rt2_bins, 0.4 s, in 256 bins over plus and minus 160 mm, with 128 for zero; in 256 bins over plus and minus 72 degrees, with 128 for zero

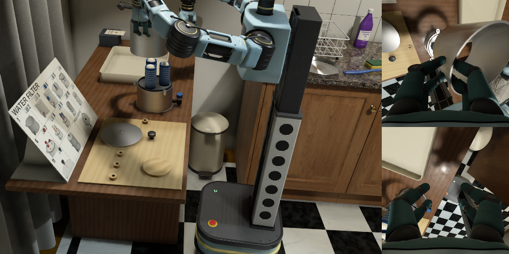R 379 -297 1041, 1 0 -100, -87 -49 -1, 55, tips 18 -36 131, 19 36 131, -19 36 131, -19 -36 131. L 507 46 1166, -2 -37 -93, -6 -93 37, 0, tips 18 7 130, 19 -5 130, -19 -5 130, -19 7 131. Base. Camera 193 1479 1681, 6 -84 -54, -99 -12 7

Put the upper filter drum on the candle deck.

0 128 128 128 128 128 128 128 128 128 128 128 128 128 128 128 128 128 128 128 121 128 109 127 128 122 255 128 128 128 128 128 128 128 128 128 128 128 128 128 128 128
